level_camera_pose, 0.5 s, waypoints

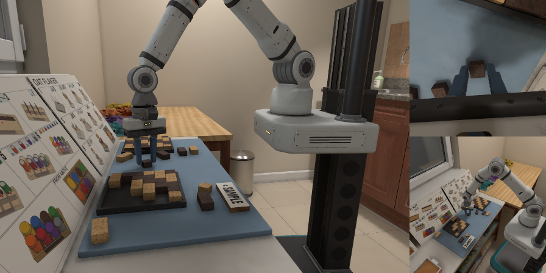R -166 243 732, 1 100 0, -85 1 -52, 31. Camera 278, 0 23 97, 100 -1 0
R458561433501600500415501448031

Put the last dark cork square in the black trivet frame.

R458560433501600500415501448000
